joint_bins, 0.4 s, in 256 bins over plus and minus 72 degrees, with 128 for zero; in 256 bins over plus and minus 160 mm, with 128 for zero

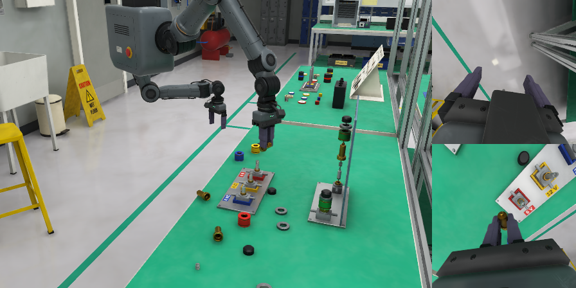R joints 10 132 -80 110 -18 20 4, 102 -689 921, 0 -5 -100, -100 6 0, 18. L joints 12 -6 -24 82 -6 -95 31, 461 41 704, 0 0 -100, 0 -100 0, 94. Torso joints 392. Base. Camera -853 -1607 1468, 57 72 -39, 78 -62 0

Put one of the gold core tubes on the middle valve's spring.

130 135 118 145 134 88 126 0 128 128 128 128 128 128 128 255 128 128 128 128
